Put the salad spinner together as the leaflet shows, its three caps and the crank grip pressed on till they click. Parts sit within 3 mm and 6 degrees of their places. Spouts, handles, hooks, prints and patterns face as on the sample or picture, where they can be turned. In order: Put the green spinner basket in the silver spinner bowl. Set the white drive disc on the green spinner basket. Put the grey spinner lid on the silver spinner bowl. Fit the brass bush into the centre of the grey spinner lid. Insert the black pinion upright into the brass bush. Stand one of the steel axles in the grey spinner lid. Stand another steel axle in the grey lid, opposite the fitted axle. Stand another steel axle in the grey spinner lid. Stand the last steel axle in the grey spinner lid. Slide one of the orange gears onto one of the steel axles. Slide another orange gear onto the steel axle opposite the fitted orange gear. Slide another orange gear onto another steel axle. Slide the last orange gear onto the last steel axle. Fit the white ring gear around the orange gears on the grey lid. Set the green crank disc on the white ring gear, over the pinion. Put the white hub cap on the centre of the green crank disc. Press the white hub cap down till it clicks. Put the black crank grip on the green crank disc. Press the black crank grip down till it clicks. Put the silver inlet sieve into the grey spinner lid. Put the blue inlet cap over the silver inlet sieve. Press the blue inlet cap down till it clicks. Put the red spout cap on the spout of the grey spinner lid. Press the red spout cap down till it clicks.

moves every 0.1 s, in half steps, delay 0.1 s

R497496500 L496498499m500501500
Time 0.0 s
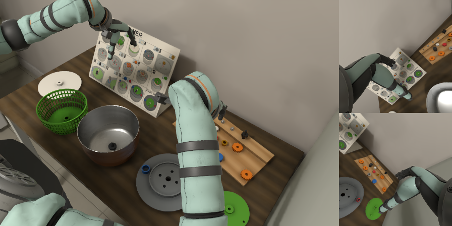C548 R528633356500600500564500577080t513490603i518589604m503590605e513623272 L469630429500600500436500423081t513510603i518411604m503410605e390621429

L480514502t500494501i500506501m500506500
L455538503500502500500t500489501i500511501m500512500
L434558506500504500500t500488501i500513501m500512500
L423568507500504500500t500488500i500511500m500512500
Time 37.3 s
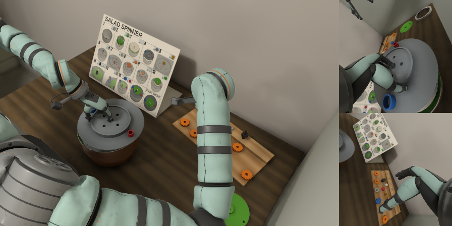C548 R528647381500600500515500599080t513490603i518589604m503590605e522638293 L448681401496600500400496502033t513492605i513432605m505462553e365625442

hold
hold
hold
hold
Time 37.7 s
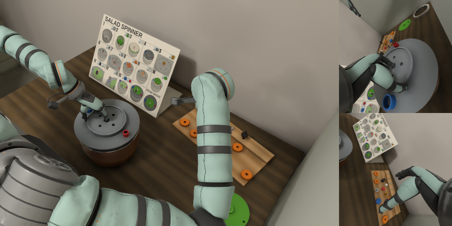C548 R528647381500600500515500599080t513490603i518589604m503590605e522638294 L445683403496600500400496503033t513492605i513432605m505462553e361625442

hold
hold
hold
hold
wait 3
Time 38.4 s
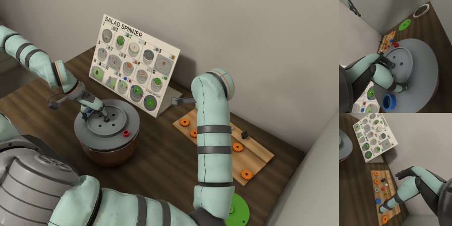C548 R528647381500600500515500599080t513490603i518589604m503590605e522638294 L445683403495600500400495503033t513492605i513432605m505462553e361625442

hold
L498502499498502499500t499487499
L498506499
L496506499497502497500
L496506499
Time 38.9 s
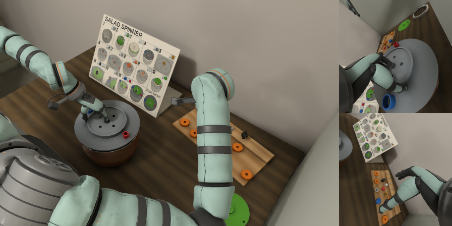C548 R528647381500600500515500599080t513490603i518589604m503590605e522638294 L445684403496600500400496504033t512492605i513432605m505462553e361626442

L497506500500502497500
L498506499500502497500
L498506499
L498506499498500499500
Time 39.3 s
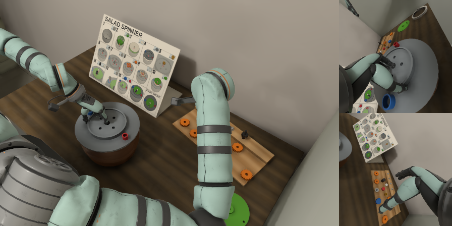C548 R528647381500600500515500599080t513490603i518589604m503590605e522638294 L445687403497600498400497506033t512492605i513432605m505462553e360627441

L498506499
L498504499
L498500499
hold
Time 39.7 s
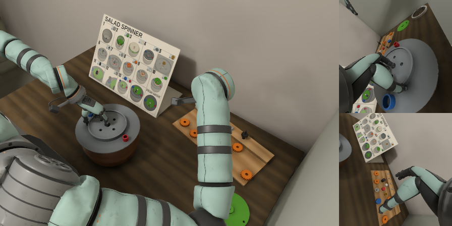C548 R528647381500600500515500599080t513490603i518589604m503590605e522638294 L445689403498600497400498506033t512493605i513432605m505462553e360629441

Lt501487499
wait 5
L498498499t501493500i501507500
Lt499500500i500501500
Lt500501500i500499500
Lt500502500i500499500
Lt500502500i500498500
Lt500503500i500497500
hold
Lt500502500
hold
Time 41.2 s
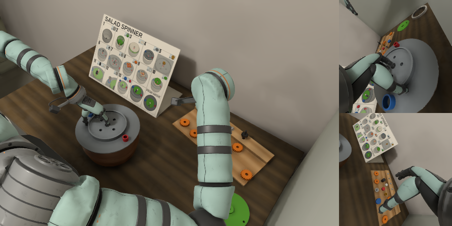C548 R528647381500600500515500599080t513490603i518589604m503590605e522638294 L445689403498600498400498506040t512498605i513427605m505462553e360629441

Lt500501500
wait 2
L496472502500498500500t500499500
L492444512500494500500
L486438541500488500500t500498500i500498500m500501504
L478440571501482498500t501498500m500502506
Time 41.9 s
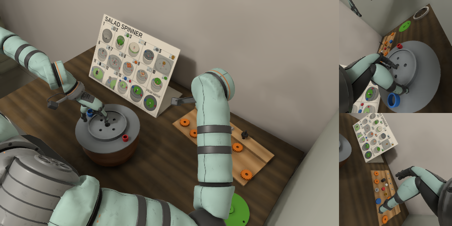C548 R528647381500600500515500599080t513490603i518589604m503590605e522638294 L445685403498600498400498504040t512498605i513427605m505462553e359625442

L474442583501482498500i500499500m500501507
L474444586501482498500m500500505
L473444587503482500500m500499504
L474444586502482501500
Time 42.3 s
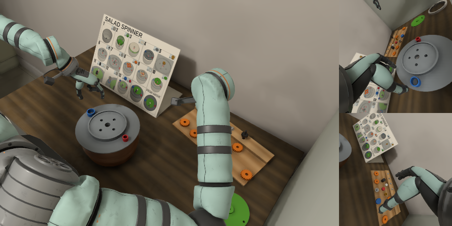C548 R528647381500600500515500599080t513490603i518589604m503590605e522638294 L440672419499600498400499492038t512496605i513426605m505464559e348612444

L475444584500482500500
L474444586501482498500e471448491
L474444586503482500500
L475446584503484500500
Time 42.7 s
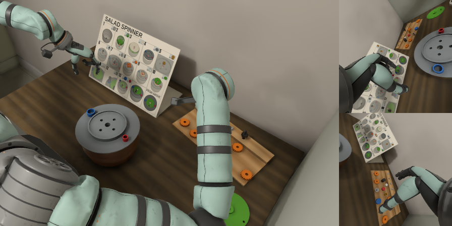C548 R528647381500600500515500599080t513490603i518589604m503590605e522638294 L434659441500600499403499476039t513496605i513426605m505463562e339599442

L476450577501484498500
L479458564501486498500
L488476535
L497490510502498501500
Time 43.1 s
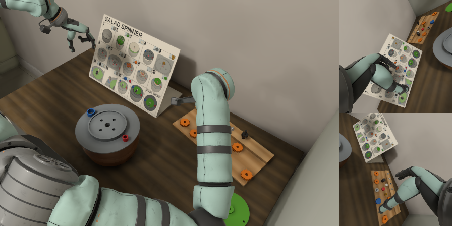C548 R528647381500600500515500599080t513490603i518589604m503590605e522638294 L429648458501600499406500465039t513496605i513426605m505463562e335593440

hold
hold
hold
hold
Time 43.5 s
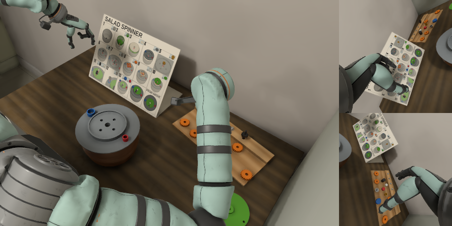C548 R528647381500600500515500599080t513490603i518589604m503590605e522638294 L429647460500600500407500464039t513496605i513426605m505463562e335593440

hold
L501498496
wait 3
Rm500499500
Ri498500500m500487500
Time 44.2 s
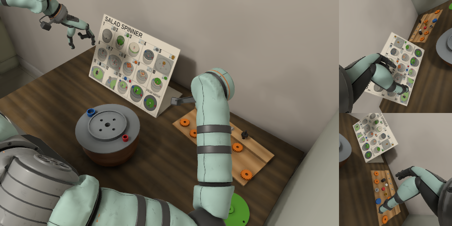C548 R528647381500600500515500599080t513490603i518589604m503590605e522638294 L429647460500600500407500464039t513496605i513426605m505463562e335593440

Ri497500500m500460488
Ri496500500m501454471
Ri497500500m502465461
Rm502485469
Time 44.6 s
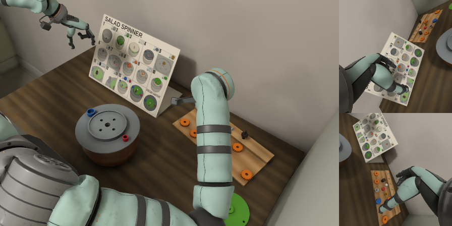C548 R528647381500600500515500599068t513490603i515589604m504552593e522638294 L429647460500600500407500464039t513496605i513426605m505463562e335593440

hold
hold
hold
R498500499e504496498 L498500499
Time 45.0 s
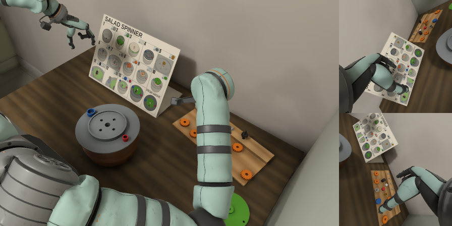C548 R528647381500600500515500599061t513490603i513589604m505537563e522638294 L429647460500600500407500464039t513496605i513426605m505463562e335593440

R498508499e512490489 L498508499e500518503
R500520497e519490484 L498520499e500534503
R498532499e520500486 L500534497e500546506
R500542500e519510487 L500542497e500552506
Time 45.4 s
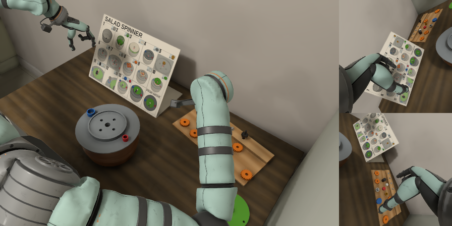C548 R528650381500600500515500599061t513490603i513589604m505537562e524637291 L429650460500600500407500464039t513496605i513426605m505463562e335596440

R501550498e516516487 L498550499e500556506
R500550497499500502500e513520490 L498550499e500556506
R498540499e512520495 L498542499500500500500e502550507
R498536499e511522496 L498538499e502544507
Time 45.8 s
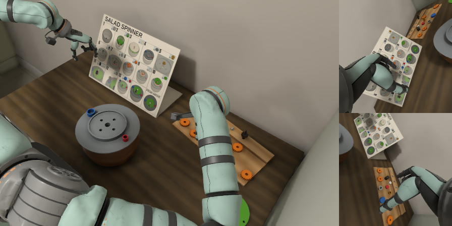C548 R528662381500600499515501599061t513490603i513589604m505537562e527640288 L429662460500600500407500464039t513496605i513426605m505463562e335609442

R497534497e511524496 L498534499e502542507
R500536497e511524496 L500534497e502544507
R500538497e510524498 L500538497e502544507
R498534499e510524498 L498534499e502540507
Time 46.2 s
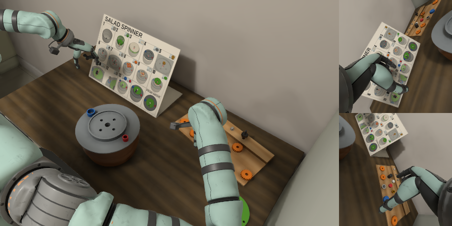C548 R528671381500600499515501599061t513490603i513589604m505537562e530645287 L429671460500600500407500464039t513496605i513426605m505463562e335618443

R498534499e511524499 L498534499e502540507
R498538499e511526499 L498538499e502546507
R498536499e511524499 L498536499e502546507
R503534497e511522499 L500534497e502542507
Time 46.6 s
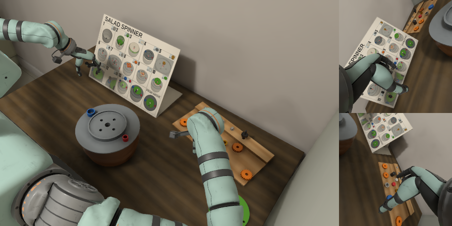C548 R528678381500600499515501599061t513490603i513589604m505537562e532650286 L429679460500600500407500464039t513496605i513426605m505463562e335628444

R504538495e511522499 L502536494e502542507
R504540495e511520499 L505536494e501544508
R505534494e511516499 L508528494e499542507
R508524491502500501500e511510499 L509518492e498534506
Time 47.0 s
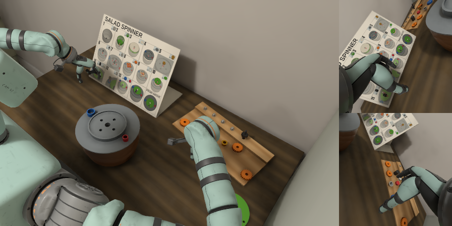C548 R527687381500600499515501599061t513490603i513589604m505537562e535655286 L428688460500600500407500464039t513496605i513426605m505463562e334637446

R508514491e508500499 L509506492e496522502
R511498493e500500506 L509492492e498496499
R509496492502500501500e498500509 Le500492497
R509498492500500500500e498502511 Le495488496
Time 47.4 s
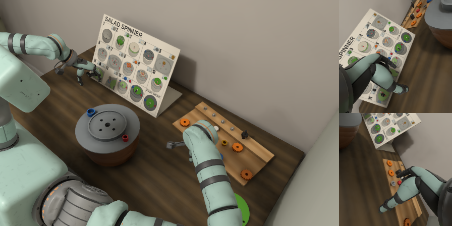C548 R527691382500600499515501599061t513490603i513589604m505537562e536656285 L428693461500600499407500464039t513496605i513426605m505463562e335642447

R507496492500500500500e500504516 Le494482495
hold
R505502488502500501500e504508511 Le497502500
R505510494500502500500e508514518 Le499512502
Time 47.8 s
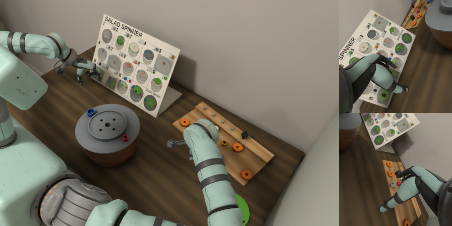C548 R526690382499600500514500599061t513490603i513589604m505537562e535655284 L428690460501600500407501464039t513496605i513426605m505463562e334640446

R505498485502500501500 B500500500
hold
Rt500501500i500499500
R525510498500496500500t500506501i500494501
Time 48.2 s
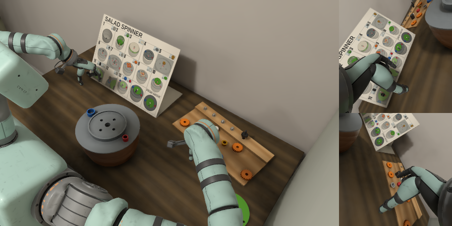C548 R526689382498600500513500599061t513490603i513589604m505537562e535654283 L428692461500600499407500464039t513496605i513426605m505463562e334640446

R549520513501490498500t500511501i500489501
R509500489500500500500t500515501i500485501 L506492490
Rt500513500i500486500
Rt500512500i500487500
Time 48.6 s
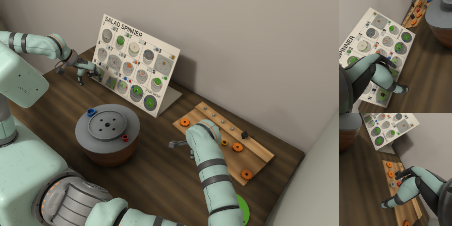C548 R527689382499600500512500599044t513500605i513577605m505537562e535654283 L428691461500600499407500464039t513496605i513426605m505463562e334640446

Rt500512500i500490500
Rt500505500i500496500m500500499
R505500491t500504500i500497500m500500497
R500500497t500503500i500497500
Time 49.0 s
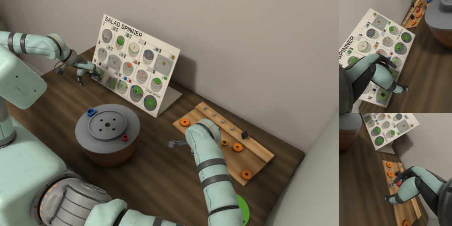C548 R527689382499600500512500599024t513514605i513564605m505537562e535655284 L428691461500600499407500464039t513496605i513426605m505463562e334640446

R497500500t500504500m500500497
R496502505t500504499i500497499m500500498
Rt500504499i500496499m500500498
R508502497t500503500
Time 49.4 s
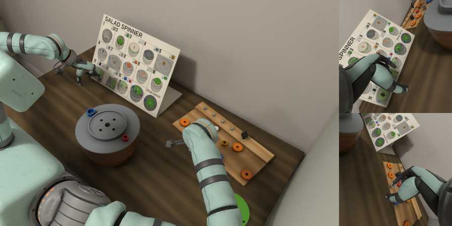C548 R525689382499600501513500599019t513517604i513561605m506537559e536656285 L428691460500600500407500464039t513496605i513426605m505463562e335640446

Rt500502500i500498500
Rt499497501i499503501m500500502
Ri499504501m500500505
Rt500497500
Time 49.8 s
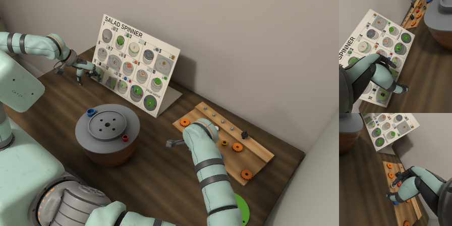C548 R525689382499600500513500599016t513519604i513559605m506537558e536656286 L428691460500600500407500464039t513496605i513426605m505463562e335640446

hold
hold
hold
R506502518
R506502539
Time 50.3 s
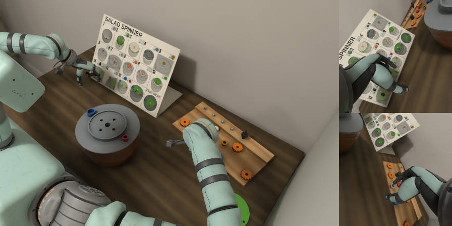C548 R525689382499600501513500599020t513517604i512562605m506537562e536656286 L428691460500600500407500464039t513496605i513426605m505463562e334640446

R509500548 L504498498
R514496549
R519492545
R526494541
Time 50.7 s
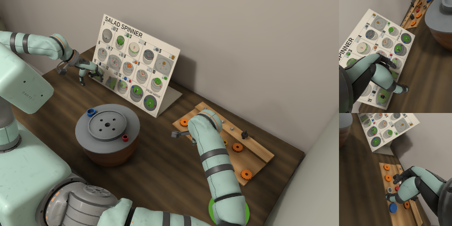C548 R528690391498600500512500599020t513516604i512562605m506537562e538660297 L430691460499600500407499464039t513496605i513426605m505463562e334640446

R531496537
R531500532
R518498518
R505496504
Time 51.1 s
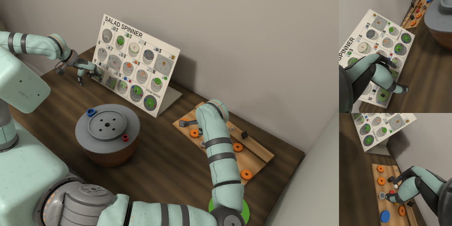C548 R535689401498600500512500599020t513516604i512562605m506537562e538662306 L429691460500600500407500464039t513496605i513426605m505463562e334640446

hold
hold
hold
hold
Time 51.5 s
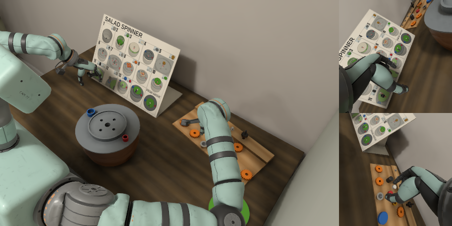C548 R536689402498600501512500599020t513516604i512562605m506537562e538662307 L429691460500600500407500464039t513496605i513426605m505463562e334640446

R501498498
R501498496
R501498496
hold
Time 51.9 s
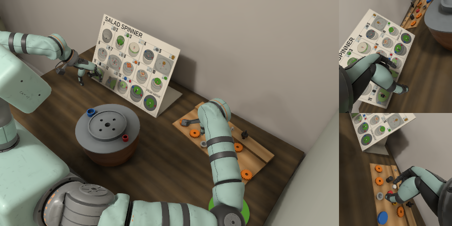C548 R536689402498600501512500599020t513516604i512562605m506537562e538662306 L429691460500600500407500464039t513496605i513426605m505463562e334640446

hold
B500501499
B500510500
B501524501
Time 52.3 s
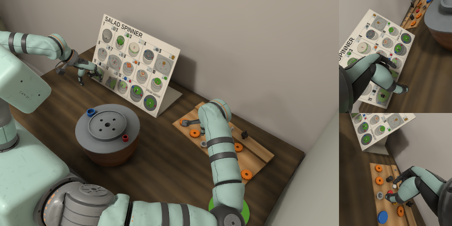C548 R536690402498600501513500599020t513516604i512562605m506537562e537662306 L429691460500600500407500464039t513496605i513426605m505463562e334640446

B502535501
B502536501
B501527501
B501512500
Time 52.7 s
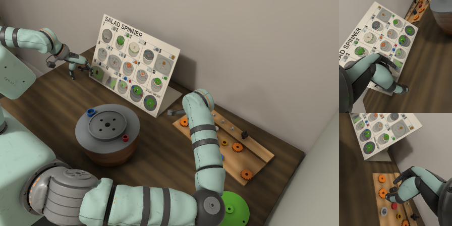C548 R524689413499600500512500599020t513516604i512562605m506537562e528662316 L416692471500600499407500464039t513496605i513426605m505463562e323640454

hold
hold
hold
hold
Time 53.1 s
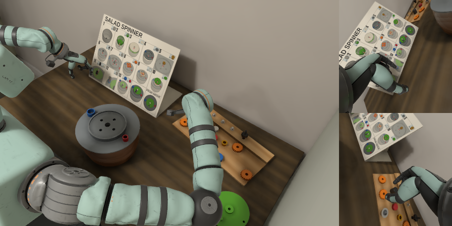C548 R525690412498600501512499599020t513516604i512562605m506537562e525662317 L418691470499600500407500464039t513496605i513426605m505463562e322640457

hold
hold
hold
hold
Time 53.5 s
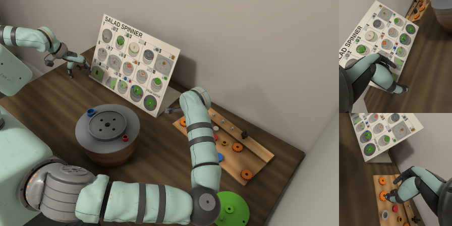C548 R524689413498600500512500599020t513516604i512562605m506537562e526662317 L416691471500600500407500464039t513496605i513426605m505463562e321640456

hold
R522506493
R549518489500498500500
R568526485500496500500
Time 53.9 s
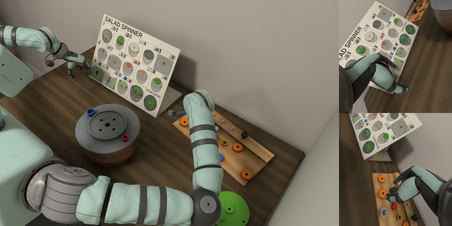C548 R528691412498600501512500599020t513516604i512562605m506537562e525662317 L416691470500600500407500464039t513496605i513426605m505463562e321640456

R579532481500496497500
R582532481500496497500
R582532481500496497500
R582532481500496497500
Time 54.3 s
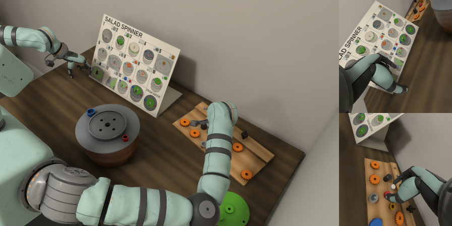C548 R543697409498600500509500600020t513516604i512562605m506537562e525665315 L417691470500600500407500464039t513496605i513426605m505463562e321640456

R578532483500496497500
R556536487
R528536492500498497500
R510522495
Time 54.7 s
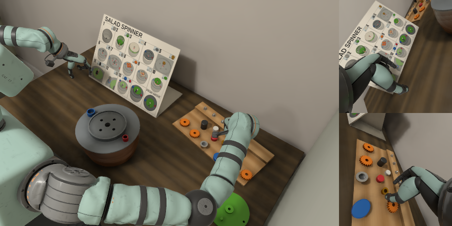C548 R559706405499600500506500600020t513516604i512562605m506537562e524668319 L417691470500600500407500464039t513496605i513426605m505463562e321640456

hold
R498496499
hold
hold
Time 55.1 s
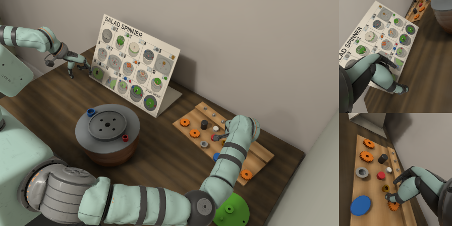C548 R561709405500600500505500600020t513516604i512562605m506537562e523670320 L417691470500600500407500464039t513496605i513426605m505463562e321640456

hold
R497496500
R496496502
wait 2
R498496499
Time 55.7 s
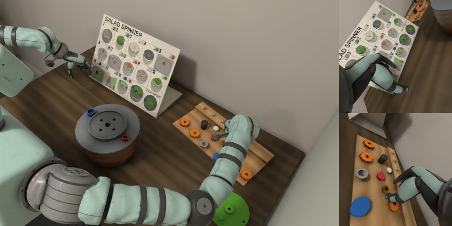C548 R561709406500600500505500600020t513516604i512562605m506537562e523670320 L417691470500600500407500464039t513496605i513426605m505463562e321640456

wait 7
R498514506
R498530511
R498530509
R496524502
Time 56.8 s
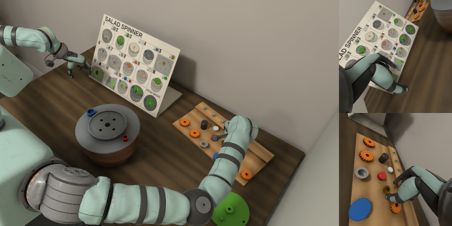C548 R561712407500600500505500600020t513516604i512562605m506537562e523672322 L417691470500600500407500464039t513496605i513426605m505463562e321640456

R497512497
hold
R498498499
Rt500503500i500497500
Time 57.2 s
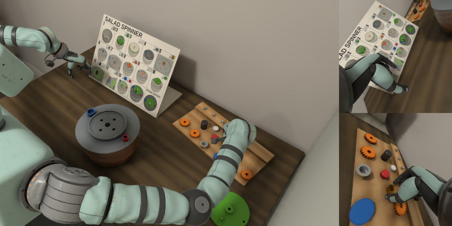C548 R560716407500600500505500600020t513516604i512562605m506537562e522673322 L417691470500600500407500464039t513496605i513426605m505463562e321640456

R498496499t500505500i500495500
Ri500495500
Rt500504500i500494500
Rt500504500i501494500
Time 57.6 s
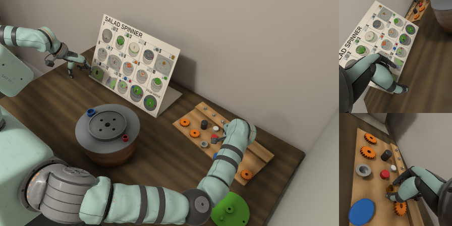C548 R560716407500600500505500600014t513520604i513558605m506537562e522673323 L417691471500600500407500464039t513496605i513426605m505463562e321640456

Ri501494500
Rt499500500i500498500
Rt500502500i500497499m500500499
Rt500502499m500500498
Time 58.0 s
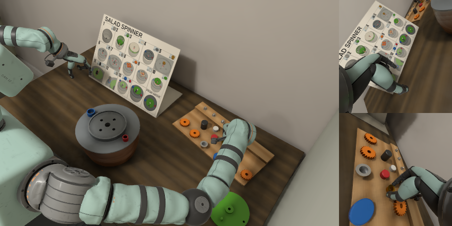C548 R560716407500600500505500600011t513522605i513554606m506537562e522673322 L417691470500600500407500464039t513496605i513426605m505463562e321640456

Rt500505499i500496499m500500497
hold
hold
R491472498500494500500
